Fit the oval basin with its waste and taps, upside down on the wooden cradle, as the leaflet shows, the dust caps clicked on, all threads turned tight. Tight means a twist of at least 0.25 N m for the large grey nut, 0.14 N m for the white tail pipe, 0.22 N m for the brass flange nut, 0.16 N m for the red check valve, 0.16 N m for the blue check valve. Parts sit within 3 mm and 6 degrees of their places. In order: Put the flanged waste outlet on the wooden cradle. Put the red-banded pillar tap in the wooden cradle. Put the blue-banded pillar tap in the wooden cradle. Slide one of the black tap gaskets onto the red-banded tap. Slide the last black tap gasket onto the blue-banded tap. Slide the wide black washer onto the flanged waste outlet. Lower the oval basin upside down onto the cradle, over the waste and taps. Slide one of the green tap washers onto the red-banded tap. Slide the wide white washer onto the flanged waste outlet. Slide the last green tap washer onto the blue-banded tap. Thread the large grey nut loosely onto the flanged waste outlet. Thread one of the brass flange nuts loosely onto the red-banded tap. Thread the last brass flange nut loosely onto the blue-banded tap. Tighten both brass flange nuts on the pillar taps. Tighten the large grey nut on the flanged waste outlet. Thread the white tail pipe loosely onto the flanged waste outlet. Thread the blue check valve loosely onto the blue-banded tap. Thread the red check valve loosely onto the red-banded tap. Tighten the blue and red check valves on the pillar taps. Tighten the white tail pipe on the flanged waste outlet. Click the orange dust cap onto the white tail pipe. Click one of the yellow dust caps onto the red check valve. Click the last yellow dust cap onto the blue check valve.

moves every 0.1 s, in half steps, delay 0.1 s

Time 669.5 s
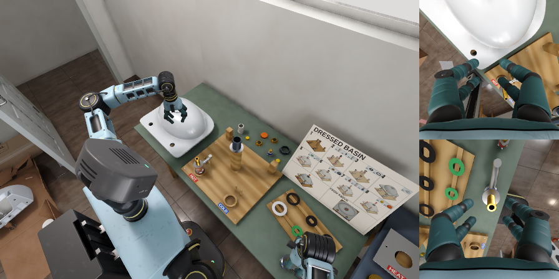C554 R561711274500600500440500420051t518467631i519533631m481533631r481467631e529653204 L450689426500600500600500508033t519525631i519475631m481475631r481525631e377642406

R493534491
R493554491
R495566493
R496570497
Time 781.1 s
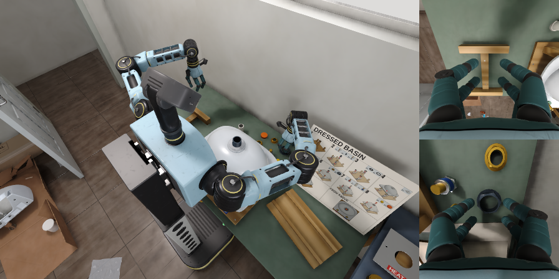C554 R590739409500600500573500568047t519468631i519531631m481531631r481469631e568665338 L473689484500600500566500425035t519525631i519475631m481475631r481525631e400642464

R498550498
R500540498t500506500i500494500m500494500r500506500
R498524498500498500500t500512500i500488500m500488500r500512500
Rt500512500i500488500m500488500r500512500
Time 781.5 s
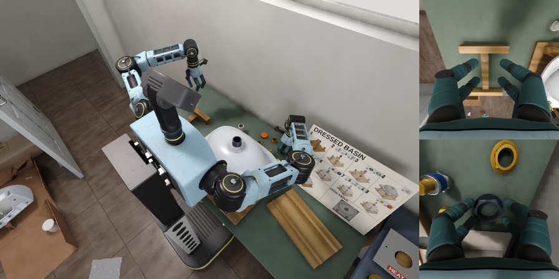C554 R590746409500600500568500574041t519471631i519529631m481529631r481471631e567668339 L473689484500600500566500425035t519525631i519475631m481475631r481525631e400642464

Rt500504499i500494499m500494499r500507499
Rt500513495i500479492m500479492r500521492
Rt500523489i500464481m500464481r500536481
Rt500528487i500459476m500458476r500541476
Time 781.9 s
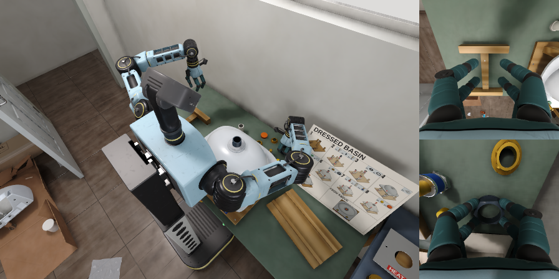C554 R590747409500600500568500574029t519478631i519523631m481523631r481477631e567668339 L473689484500600500566500425035t519525631i519475631m481475631r481525631e400642464

hold
hold
R499476496t499526488 L519504481500502500500
R495452495500498500500e511470492 L542512464t500501500i500499500m500498501r500502500
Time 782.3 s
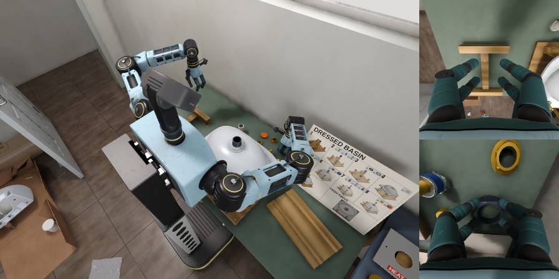C554 R590747409500600500568500574028t520478630i519523631m481523631r481478631e567668339 L474689484500600500566500425035t519525631i519475631m481475631r481525631e400642464

R479420489500490500500 L572522440500504500500
R460400484500480500500 L595530421500506500500m500499500
R437384474500470502500 L613536406500508498500
R422376470500462502500 L623538395500510498500e627452515
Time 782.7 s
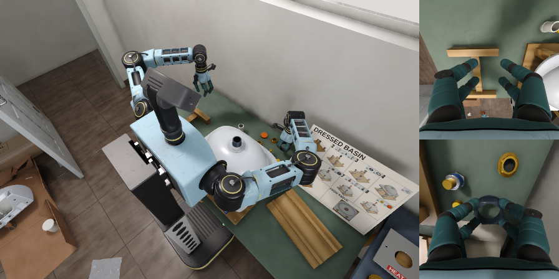C554 R585732407501600501561499580028t520479630i519523631m481523631r481478631e571659333 L488694473499600500563501423036t519526631i519474631m481474631r481526631e412636467

R412372466500456502500 L630542390500510498500e641456507
R410370466498454502500 L632542389500510498500e652466497
R408370466498454502500 L632544389498508498500e656482485
R406370465498454502500 L632542389499508496500
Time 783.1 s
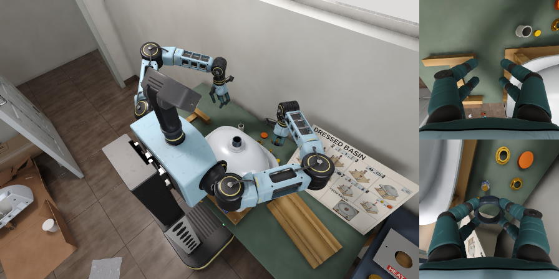C554 R570710402501600501539499592028t520479630i519523631m481523631r481477631e573649325 L510701455498600501559502419036t519526631i519474631m481474631r481526631e437629467

R402372465498452502500 L632544389499508496500
R399378462498448502500 L632542389499510496500
R389386461498444502500 L632544389499510496500
R381396458498440502500 L630550392499510496500e639538424
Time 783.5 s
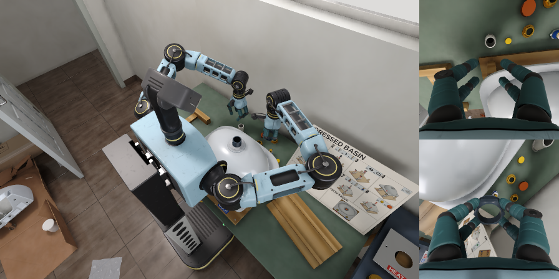C554 R554690396501600502511498599028t520478630i519523631m481523631r481477631e573641322 L532708437498600500555501416036t519526631i519474631m481474631r481526631e462632459

R375408457496438501500 L614574404
R371422454496436501500 L591602421501506496500
R377448457498438502500e486468528 L565618443
R388472463498444502500e488476528 L544618462501504496500
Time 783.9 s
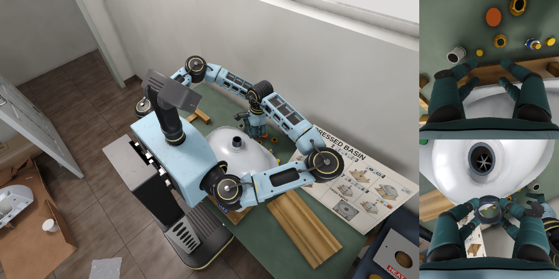C554 R533677389501600501475499597028t520479630i519523631m481523631r481477631e571635324 L549723423498600500552501414036t519526631i519474631m481474631r481526631e481642447

R413494471498458502500 L528594476
R438504480498470502500 L514568486501502496500
R461506488500482502500 L507540491
R479506493500490502500 L503520496
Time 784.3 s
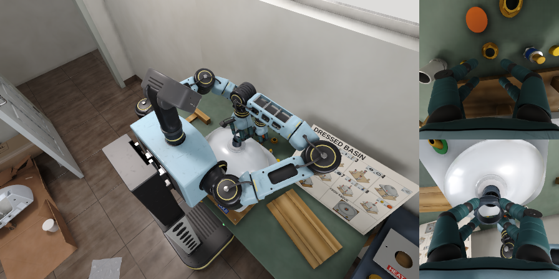C554 R522676385501600500456500590028t520479630i519523631m481523631r481477631e570633328 L553737420499600500551500414036t519526631i519474631m481474631r481526631e486651442

R488504496 L500508498
L500502500
Ri501459475m501459476r501540476
hold
hold
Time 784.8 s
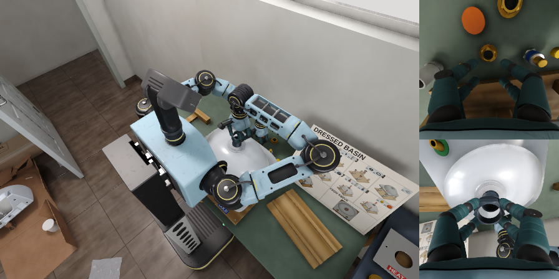C554 R520677385500600500455500589028t520478630i519523631m481523631r481477631e570634328 L553738420500600500551500414036t519526631i519474631m481474631r481526631e486652441

Rt498525489i501459476m501459476r501540476
hold
R496498499i501459476m501459476r501540476
Ri501459476m501459476r501540476
Ri501459476m501459476r501540476
Ri501459475m501459476r501540476
Ri501459475m501459476r501540476
Ri501459475m501459476r501540476
Ri501459475m501459476r501540476
R494502501500492500500i501459475m501459476r501540476 L498512500500498500500
R492506501500476500500i501459475m501459476r501540476 L498536502500494500500
R490512500500470500500i501459475m501459476r501540476 L498552502
R492516501i502459475m502459476r502540476 L498554502
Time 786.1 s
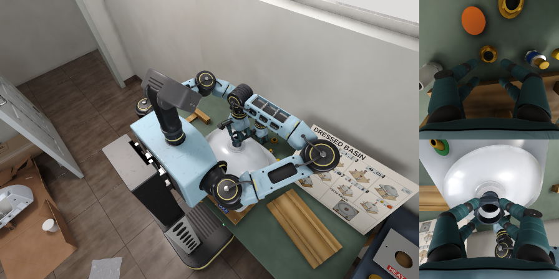C554 R520677385500600500448500586028t520478630i519523631m481523631r481477631e570635329 L553741420499600500552500415036t519526631i519474631m481474631r481526631e487655440

R494516501i502459475m502459476r502540476 L498540500500498498500t500495500i500506500m500505500r500495500
R496518499i502459475m502459476r502540476
R496514499i502459475m502459476r502540476 Lt500495500i500506500r500495500
Ri502459475m502459476r502540476 Lt500495500i500506500m500505500r500495500
